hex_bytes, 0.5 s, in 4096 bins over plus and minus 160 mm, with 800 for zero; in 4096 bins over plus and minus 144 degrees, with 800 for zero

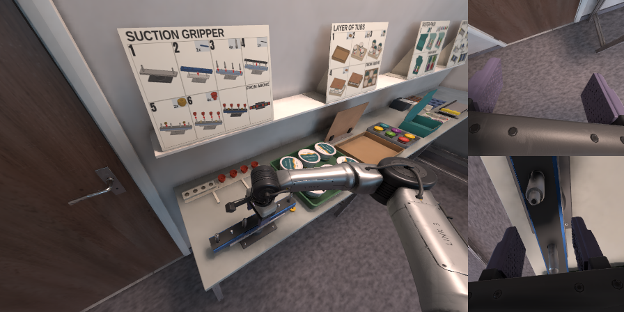R 83 516 275, 0 100 1, -48 -1 88, 56. L -472 266 -147, -21 79 58, 97 22 6, 94. Base. Head -24 42. Camera 636, 0 67 75, 100 0 0

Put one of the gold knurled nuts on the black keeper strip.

6269176DE81D87D705880800800800800800800000800800800800800
